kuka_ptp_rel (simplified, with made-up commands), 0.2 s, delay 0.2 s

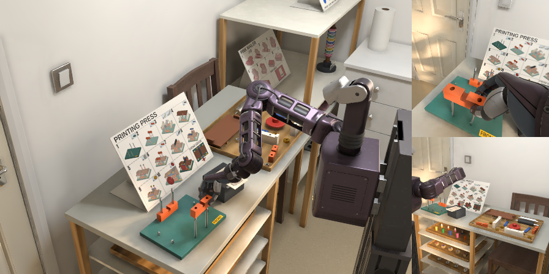R joints 105 21 -115 128 41 -76 150, 458 42 139, 18 44 -88, 94 -35 2, 16, tips 13 24 105, 21 52 106, 6 52 105, -8 36 47, -18 35 43. Torso joints 580. Base. Camera 111 1154 1153, 25 -80 -55, -95 -30 0

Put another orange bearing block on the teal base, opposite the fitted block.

PTP_REL {A1 -1.02, A2 -0.13, A3 -0.42, A4 -0.22, A5 -1.19, A6 -0.16, A7 0.31}
GRIP(0.4)
SET_thumb({thumb_x 0.1, thumb_y -1.0, thumb_z 0.0})
